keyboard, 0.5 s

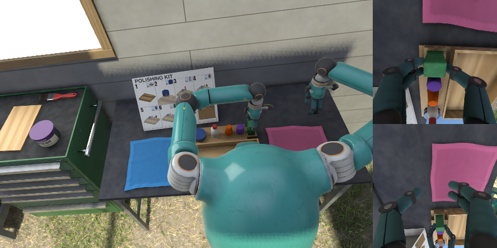R 455 951 745, 1 100 -1, 3 -1 -100, 53, tips 0 -36 145, 12 34 146, -12 34 147. L 201 1040 725, 0 100 -1, 2 -1 -100, 37, tips 0 27 145, 12 -27 146, -12 -27 147. Base. Camera 1141, -10 81 58, 99 12 0

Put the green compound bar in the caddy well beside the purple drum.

L> f10 x15
